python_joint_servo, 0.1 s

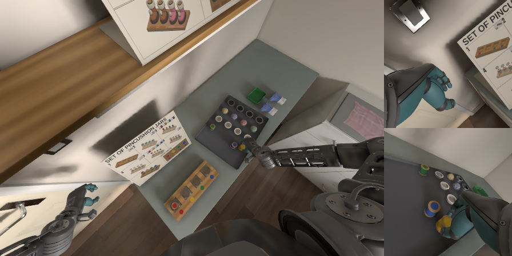R joints 29 80 -99 115 -22 -46 121, 282 -397 43, 0 0 -100, 97 -24 0, 17, tips 15 25 124, 15 70 125, 7 44 64, -10 42 56. L joints -23 118 -41 138 -12 -45 134, 296 429 209, 0 2 -100, -96 -28 -1, 29, tips 15 -25 124, 24 -69 125, 6 -69 126, -10 -40 66. Torso joints 613. Base. Head -19 69. Camera 213 -18 871, 34 -12 -93, -33 -94 0
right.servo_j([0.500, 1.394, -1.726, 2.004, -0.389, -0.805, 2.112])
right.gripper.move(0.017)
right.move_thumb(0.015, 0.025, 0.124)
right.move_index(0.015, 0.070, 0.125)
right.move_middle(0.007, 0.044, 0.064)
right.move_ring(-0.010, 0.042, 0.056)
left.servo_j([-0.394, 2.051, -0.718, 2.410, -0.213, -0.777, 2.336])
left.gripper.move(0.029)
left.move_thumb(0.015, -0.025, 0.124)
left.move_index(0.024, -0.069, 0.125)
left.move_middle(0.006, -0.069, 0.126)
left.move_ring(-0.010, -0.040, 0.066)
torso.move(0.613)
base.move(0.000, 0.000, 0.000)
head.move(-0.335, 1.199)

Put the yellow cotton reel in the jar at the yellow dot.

right.servo_j([0.507, 1.429, -1.718, 2.046, -0.370, -0.807, 2.089])
right.gripper.move(0.002)
right.move_thumb(0.016, 0.039, 0.120)
right.move_index(0.017, 0.056, 0.122)
right.move_middle(0.007, 0.045, 0.063)
right.move_ring(-0.010, 0.043, 0.055)
left.servo_j([-0.396, 2.049, -0.716, 2.410, -0.212, -0.778, 2.335])
left.move_index(0.023, -0.069, 0.126)
head.move(-0.334, 1.199)
